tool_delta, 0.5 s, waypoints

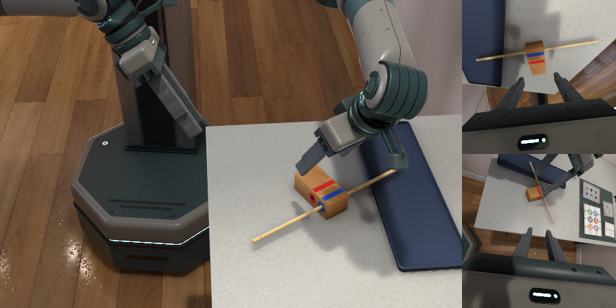R -76 639 793, 51 83 -20, 3 -25 -97, 36. L 151 720 790, -27 87 42, -85 -1 -53, 80. Camera 822, -1 67 74, 100 2 0

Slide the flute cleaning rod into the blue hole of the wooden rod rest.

R500500500 L487501462501500500500
